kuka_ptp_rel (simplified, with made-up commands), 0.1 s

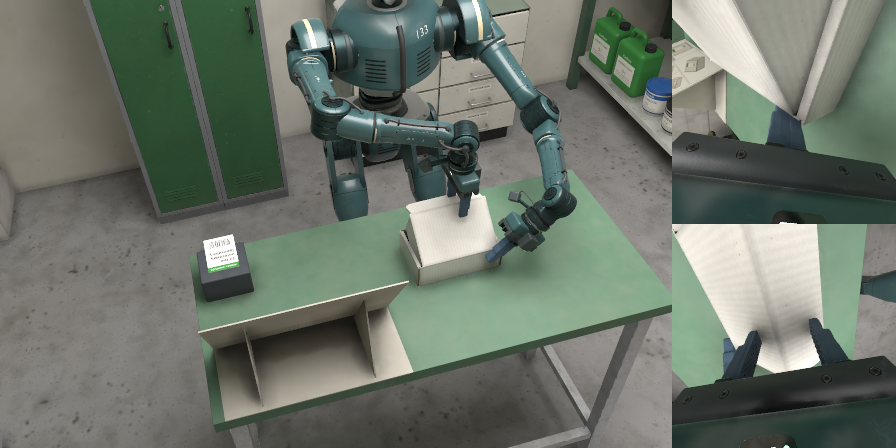R joints 94 6 -100 78 100 -82 -21, 462 34 972, -7 1 -100, -100 -2 7, 61. L joints 55 21 -51 54 95 -75 14, 577 82 876, -3 -72 -70, 1 70 -72, 0. Torso joints 425. Base. Camera 1581 -503 2122, -70 14 -70, 26 96 -6

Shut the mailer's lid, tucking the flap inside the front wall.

R: PTP_REL {A1 0.20, A2 0.46, A3 -1.04, A4 2.45, A5 -3.19, A6 2.12, A7 2.51}
R: GRIP(57.4)
L: PTP_REL {A1 0.03, A2 -0.06, A3 0.00, A4 -0.14, A5 0.01, A6 -0.02, A7 -0.07}
L: GRIP(2.5)
